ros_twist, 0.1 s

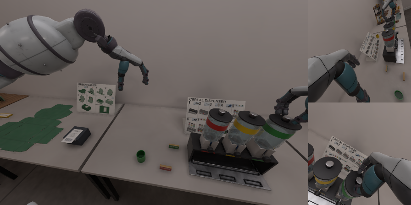R 704 -345 406, -3 3 -100, 98 21 -2, 42, tips 22 27 153, 30 89 154, 6 88 154. L 581 304 484, 0 1 -100, -84 54 0, 110, tips 21 7 153, 30 -123 155, 6 -123 155. Base. Camera 196 35 685, 76 33 -56, 39 -92 0

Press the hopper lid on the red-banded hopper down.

right_twist: {linear: {x: 0.000, y: 0.000, z: 0.000}, angular: {x: 0.00, y: 0.00, z: 0.00}}
right_gripper: {position: 0.042}
right_thumb: {thumb_x: 0.000, thumb_y: 0.000, thumb_z: 0.000}
right_index: {index_x: 0.000, index_y: 0.000, index_z: 0.000}
right_middle: {middle_x: 0.000, middle_y: 0.000, middle_z: 0.000}
left_twist: {linear: {x: 0.000, y: 0.000, z: 0.000}, angular: {x: 0.00, y: 0.00, z: 0.00}}
left_gripper: {position: 0.110}
left_thumb: {thumb_x: 0.000, thumb_y: 0.000, thumb_z: 0.000}
left_index: {index_x: 0.000, index_y: 0.000, index_z: 0.000}
left_middle: {middle_x: 0.000, middle_y: 0.000, middle_z: 0.000}
cmd_vel: {linear: {x: 0.000, y: 0.000}, angular: {z: 0.00}}
